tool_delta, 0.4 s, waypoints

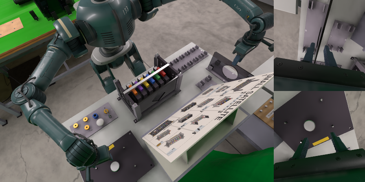R -217 651 77, 0 100 0, -94 0 -34, 62. L 437 601 518, 0 100 0, -82 0 -58, 27. Base. Camera 763, -9 84 53, 99 11 0

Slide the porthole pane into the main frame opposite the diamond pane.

R500500500 L500500535500500500500
